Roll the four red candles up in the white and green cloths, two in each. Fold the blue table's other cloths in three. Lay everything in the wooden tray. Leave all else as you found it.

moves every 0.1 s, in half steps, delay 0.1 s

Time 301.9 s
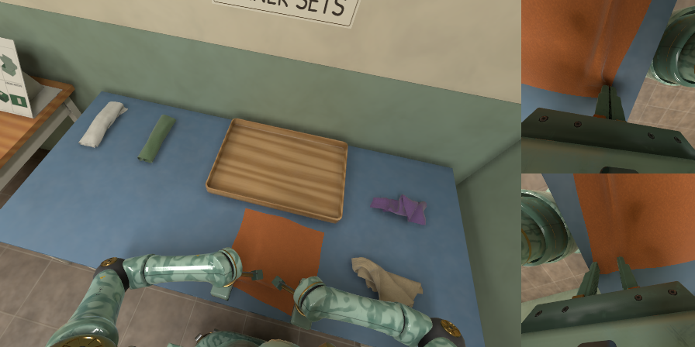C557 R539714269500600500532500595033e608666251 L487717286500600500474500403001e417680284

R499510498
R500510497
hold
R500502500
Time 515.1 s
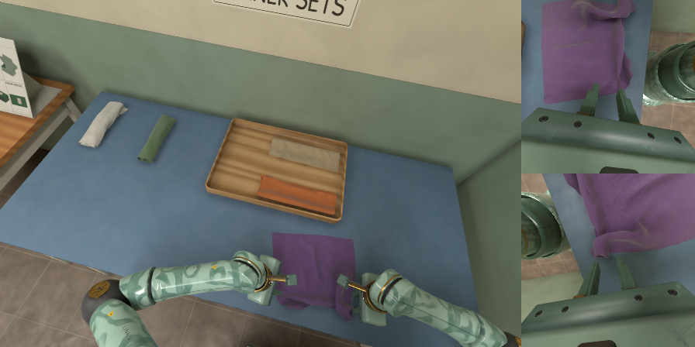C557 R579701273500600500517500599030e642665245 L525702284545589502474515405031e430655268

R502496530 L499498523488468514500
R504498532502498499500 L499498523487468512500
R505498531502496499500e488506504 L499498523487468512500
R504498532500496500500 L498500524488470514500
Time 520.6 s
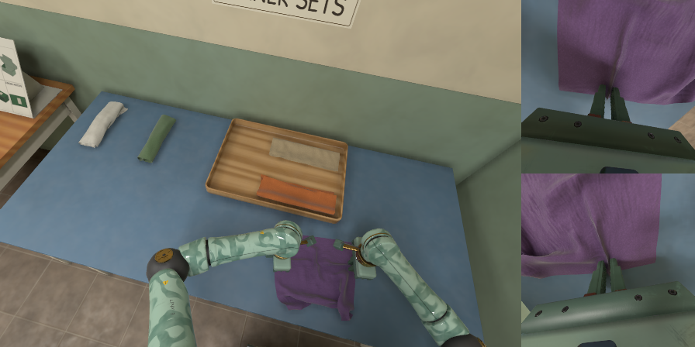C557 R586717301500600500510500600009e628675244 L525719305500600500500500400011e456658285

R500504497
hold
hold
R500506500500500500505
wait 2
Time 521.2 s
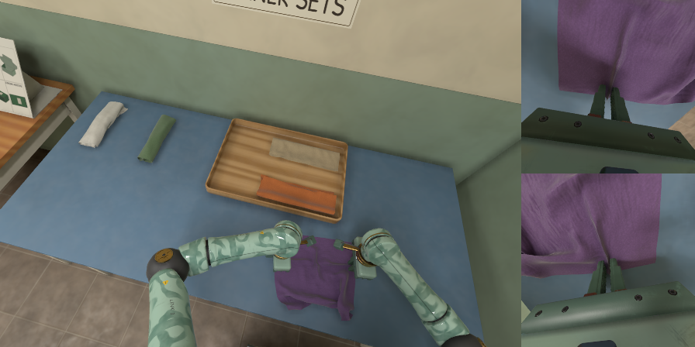C557 R586717301500600500509500600009e628676244 L525719305500600500500500400011e456658285

R502506499499500498497
hold
R502504499
hold
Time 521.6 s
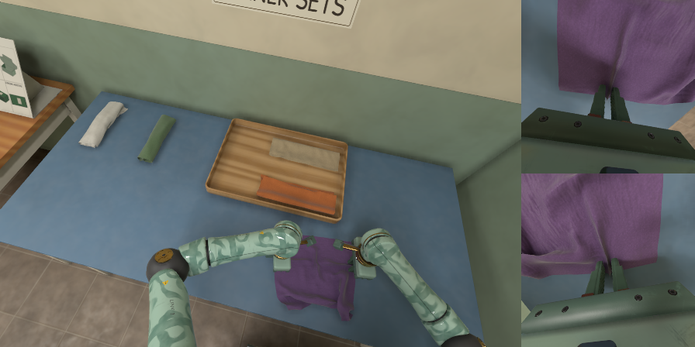C557 R586717301500600500509500600014e628675244 L525719305500600500500500400011e456658285

hold
R500506500
hold
hold
hold
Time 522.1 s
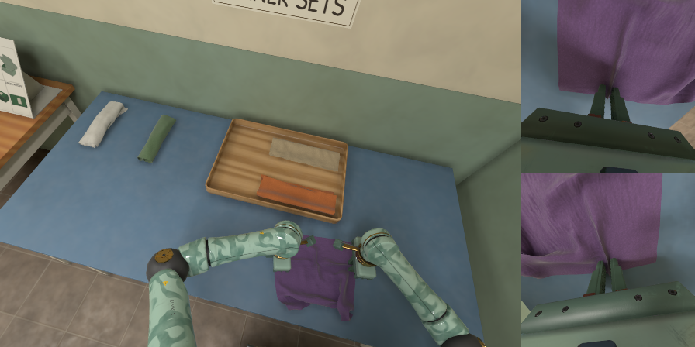C557 R586717301500600500509500600011e628675244 L525719305500600500500500400011e456658285

R500504497
hold
hold
R500506500
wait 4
R502504499 L500506500
hold
L499504498
R500506500
hold
hold
R500504500
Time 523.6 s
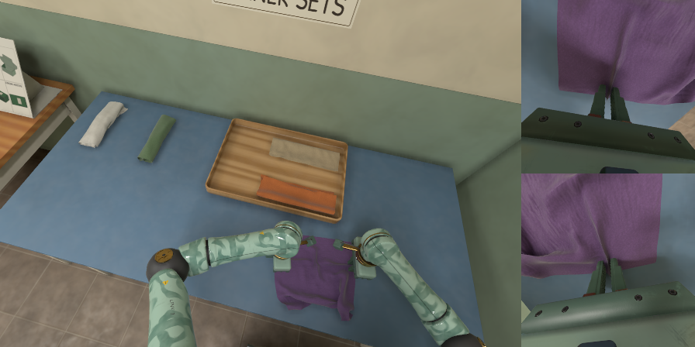C557 R586717301500600500509500600011e628675244 L525719305500600500500500400011e456658285

hold
R502504499500502500497 L500506500500500500497
hold
R500506500 L498504501501500502497
R500506500498500501497
L500504500500500500506
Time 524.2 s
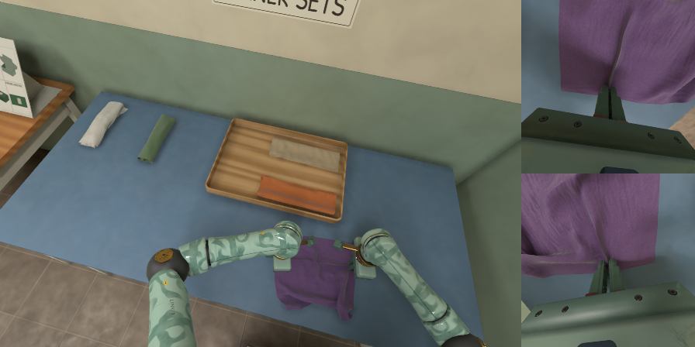C557 R586717301500600500510500599002e628675244 L525719305500600500500500400002e456658285

R500504497500500500506
R500506497500500500497 L497504500500498500495
R500506500500500500497
R500504500 L500506500500500500500
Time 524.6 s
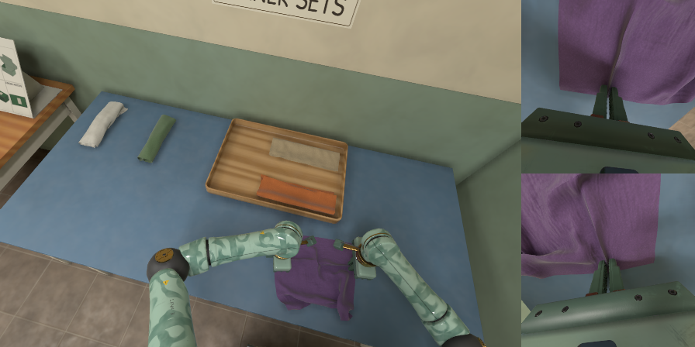C557 R586717301500600500510500599002e628675244 L525719305500600500501500400002e456658285

hold
R500506500 L500504500
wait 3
R500504500
hold
hold
R500492500 L499494498
R502478499500498500500 L499480498
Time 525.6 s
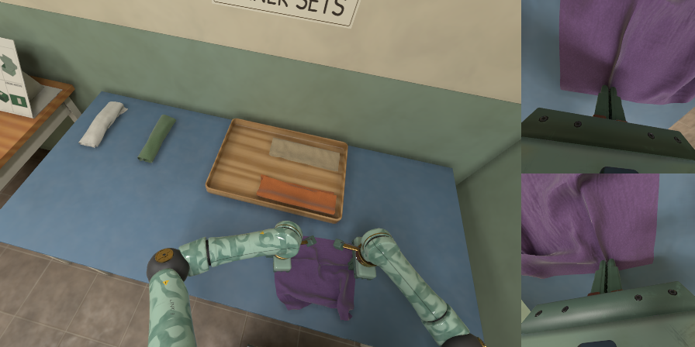C557 R586717301500600500510500599002e628675244 L525719305500600500501500400002e456658285

R502460499 L500460500502502499500
R502448499503500500500 L500448500504504499500
R503442500504500499500 L501444502503506500500
R504442499504500499500 L504442505503508500500
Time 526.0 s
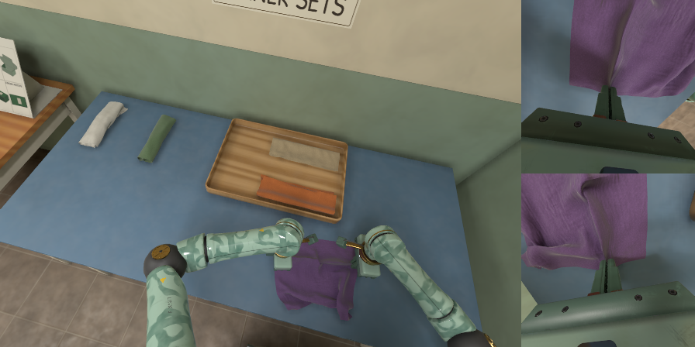C557 R587708301500600502510498600002e632670247 L525711305500600502499502400002e455652287

R504442499503500500500 L505442506504508499500
R507442500503500500500e521466515 L506442505506506501500
R507442500504500499500 L505444506504506502500
R507444500504500499500 L506444508503506500500
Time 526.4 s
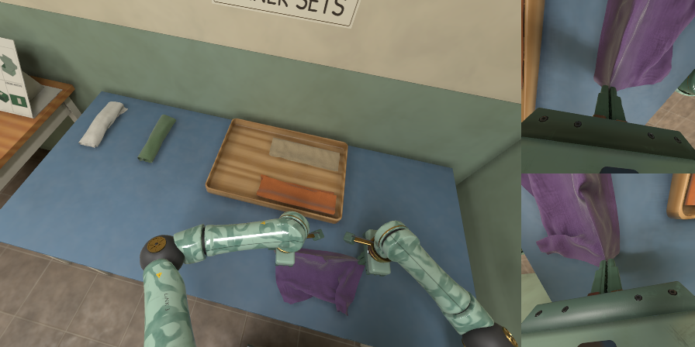C557 R588696301500600505509495599002e637662251 L526698307500600505494505400002e455645291

R508444501506502501500e529446516 L507444510504506499500
R508446501507502500500 L507446510507506500500
R508444504509504498500 L508446511509506498500
R506446505509506498500 L509446516509506498500
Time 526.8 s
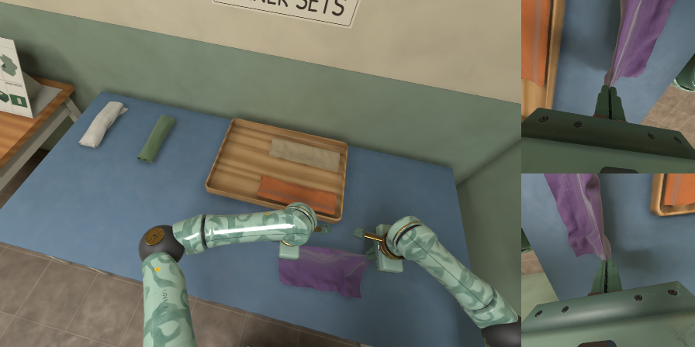C557 R590684301501600509510490599002e642651254 L528686309501600509489510401002e456638293

R508446507507506500500 L509446518509506498500
R510446510507504500500 L507446520509506498500
R511446512509504498500 L508446521509506498500e510476507
R509448513509504498500 L512448523509504498500
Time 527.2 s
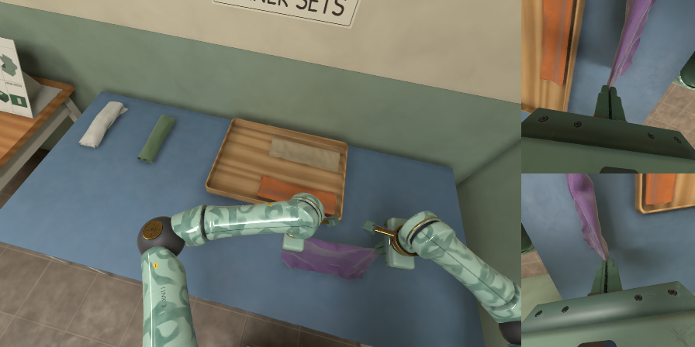C557 R592672303503599515514484598002e645642256 L530675313503599516485516402002e458631295

R512448516509506498500 L512448526510504500500
R513448518509506498500e502470506 L512448526510506500500
R510448517509506498500 L511448529510506497500
R510450517509504498500 L511452529510506497500
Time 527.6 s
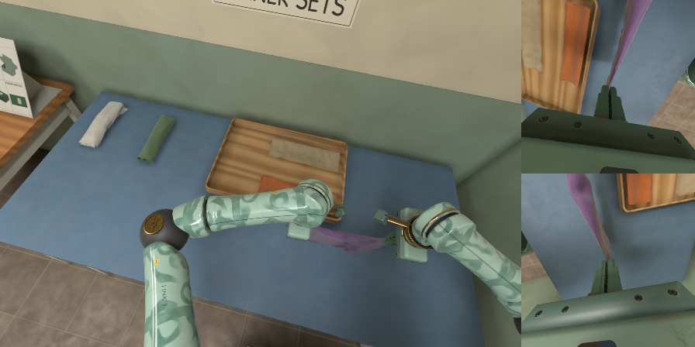C557 R594661307505597522518478596002e646635257 L532664319504597522481523404002e461625296

R509460516509504498500 L509460523509504498500
R508472511 L507470517
R504486505503502500500 L504484509503500500500
hold
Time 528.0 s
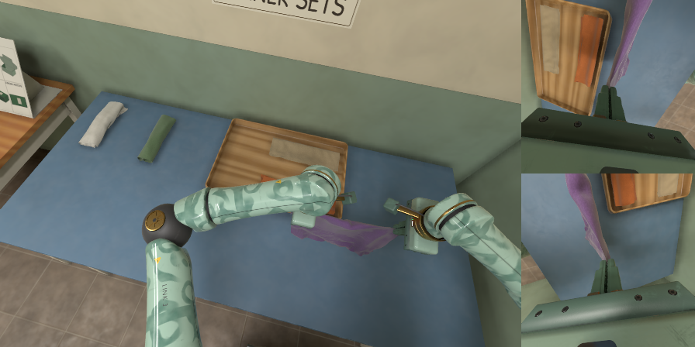C557 R596654310506596526520473594002e646631258 L534656324506596527480527406002e463622297

hold
hold
R502498499
hold
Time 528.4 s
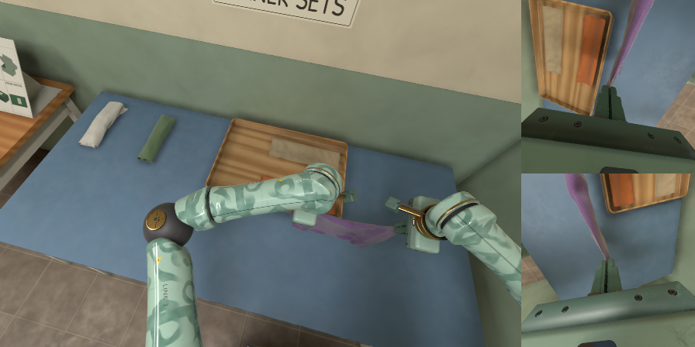C557 R596654310506596527521473594002e646631258 L535656324506596527479528406002e463622297

L499500498
hold
hold
hold
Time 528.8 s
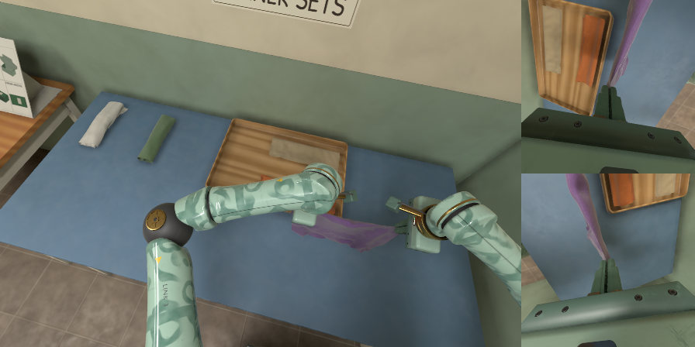C557 R596654310506596527521473594002e646631257 L534656324506596527479528406002e463622297

hold
hold
hold
hold
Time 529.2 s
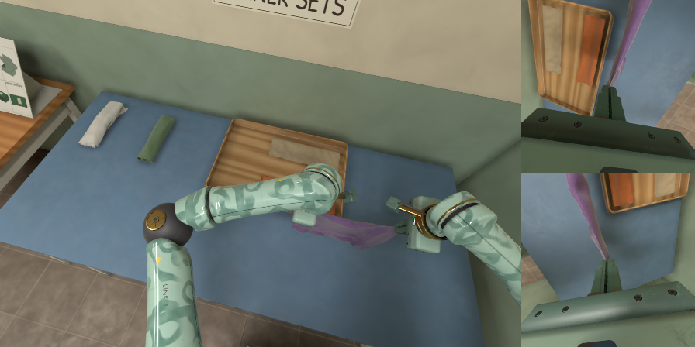C557 R596654310506596527521473594002e646631257 L534656324506596527479528406002e463622297

hold
hold
hold
hold
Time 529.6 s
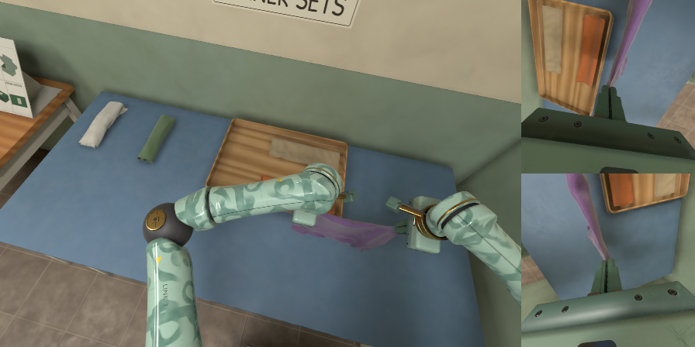C557 R596654310506596527521473594002e646631257 L534656324506596527479528406002e463622297

hold
hold
hold
hold
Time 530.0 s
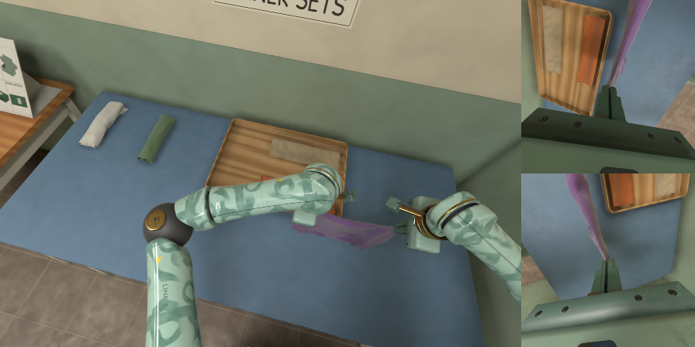C557 R596654310506596527521473594002e646631257 L534656324506596527479528406002e463622297

hold
hold
hold
B501502500
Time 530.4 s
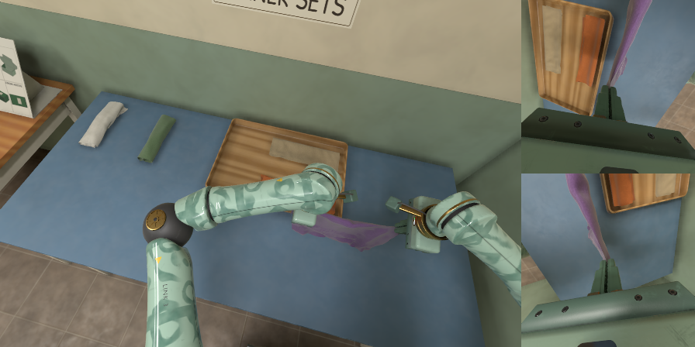C557 R596654310506596527521473594002e646631257 L534656324506596527479528406002e463622297

B505506500
B509510500
B512515500
B515519501
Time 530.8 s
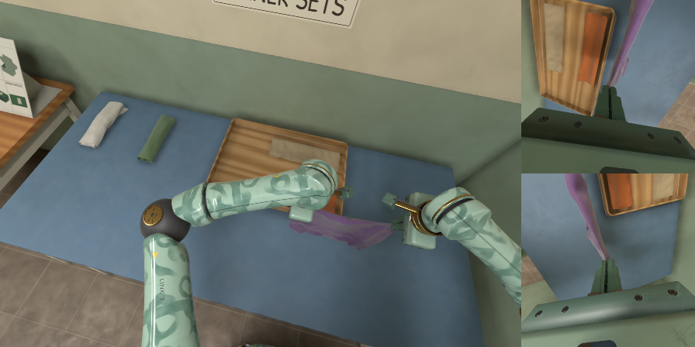C557 R593654314506596527521473594002e643631262 L531656328506596527479528406002e459622301

B518522501
B520524501
B521527500
R500498500 B522528500
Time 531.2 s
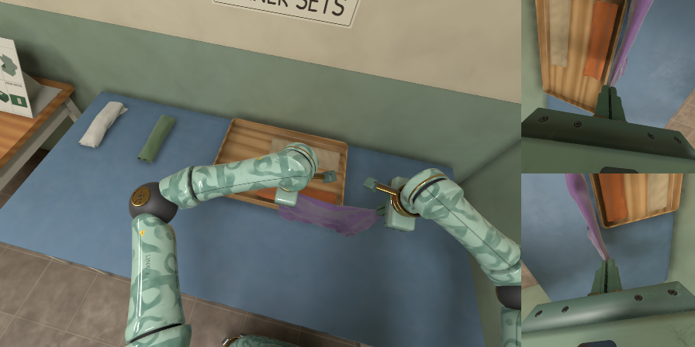C557 R585654324506596527521473594002e635631272 L523656339506596527480528406002e451622311

B522527500
B522526501
B520525501
B518522501
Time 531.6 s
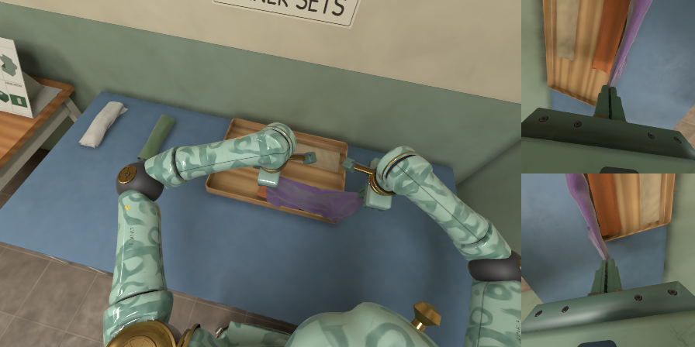C557 R575654336506596526520473594002e625630284 L513656350506596527480528406002e442622323

B515519500
B512515500
B509511500
B505506500
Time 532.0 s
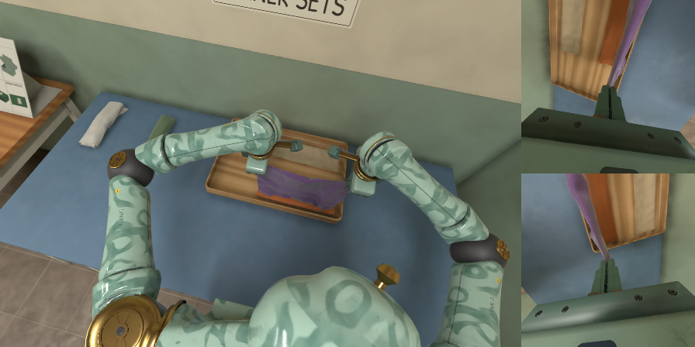C557 R570653343506596526520473594002e620630291 L508656357506596527480528406002e436622329

hold
hold
hold
hold
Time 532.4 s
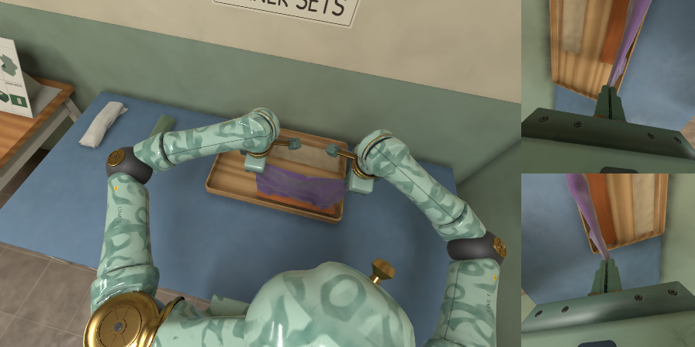C557 R569653343506596527520473594002e620630291 L508656357506596527480528406002e436622330

hold
hold
hold
hold
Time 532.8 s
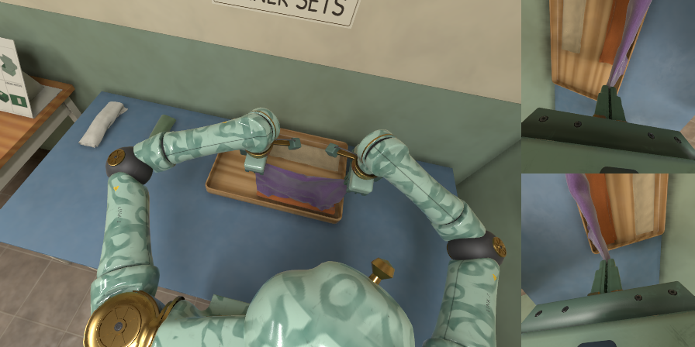C557 R569653343506596527520473594002e620630291 L507656357506596527480528406002e436622330

hold
hold
hold
hold
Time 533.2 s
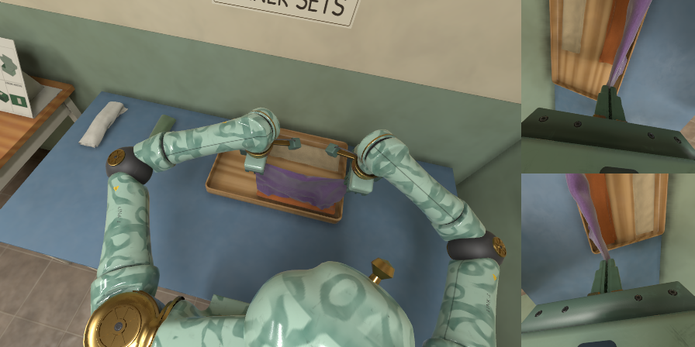C557 R569653343506596527520473594002e620630291 L507656358506596527480528406002e436622330

hold
hold
hold
hold
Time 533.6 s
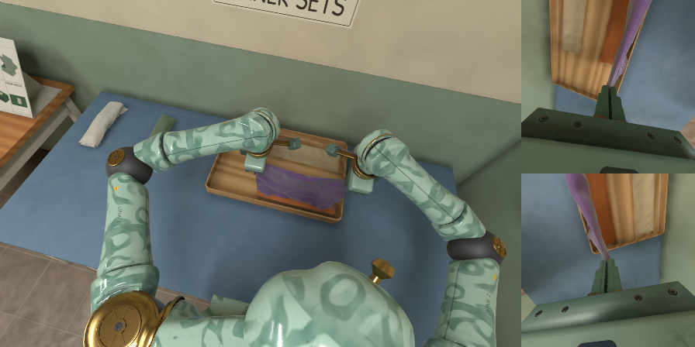C557 R569653343506596527520473594002e620630291 L507656358506596527480528406002e436622330

hold
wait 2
R503500508 L503498508
R507500520502500499500 L505498521502500499500
R512500533504500499500 L510500535504500499500
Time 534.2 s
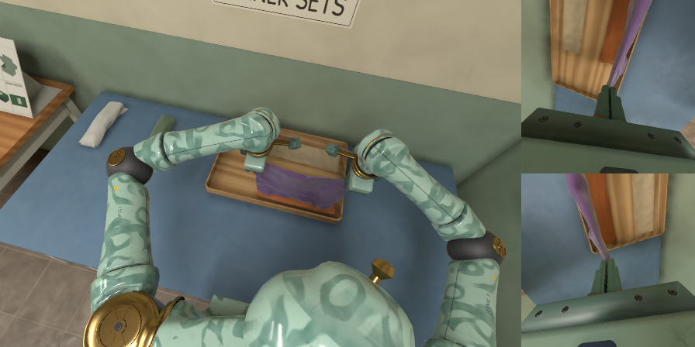C557 R570653345506596527520473594002e619631292 L508656359506596527480528406002e437622330

R514500542504500499500e492502506 L514500542506500498500
R516502545504500499500 L516500545506500498500
R516502545506500498500 L514500547506500498500
R515504544506500498500 L514500547506500498500
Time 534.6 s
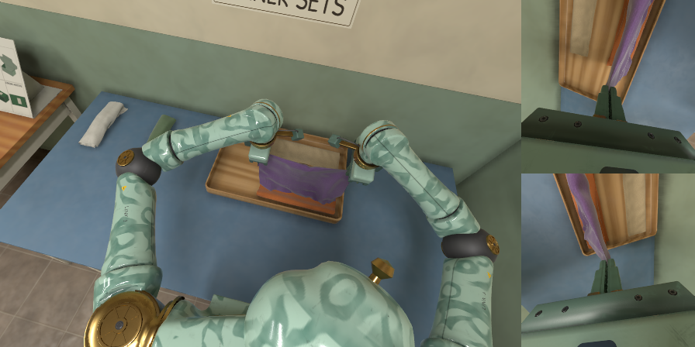C557 R573654354506595529520470593002e616633293 L511656368506595530480531407002e442625331

R514504542506502498500 L513500545506500498500
R514504542 L512502543507500500500
R514506542506500498500 L512504543507502500500
R514506542507500500500 L515504544506502498500
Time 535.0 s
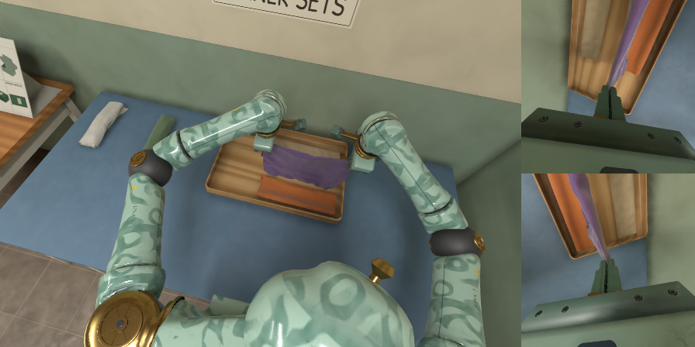C557 R576655364507594532520467592002e612635296 L514657378507594533480534408002e447627332

R514506542507500500500 L514502542506500498500
R512508541506500498500 L514504542507500500500
R512508541508500497500 L512506543509500498500
R512512541509500498500e478516507 L511510542509500498500
